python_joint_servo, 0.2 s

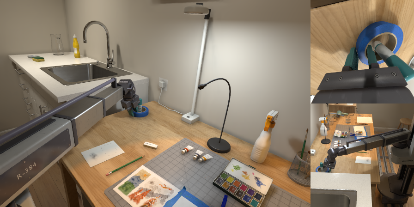R joints -30 160 160 -8 -75 121, 726 359 23, 29 0 -96, 96 0 29, 25. Torso joints 489. Camera 136 -388 502, 66 64 -40, 71 -70 5
arm.servo_j([-0.521, 0.160, 0.160, -0.146, -1.318, 2.108])
arm.gripper.move(0.025)
torso.move(0.489)

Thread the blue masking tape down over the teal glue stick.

arm.gripper.move(0.036)
torso.move(0.490)
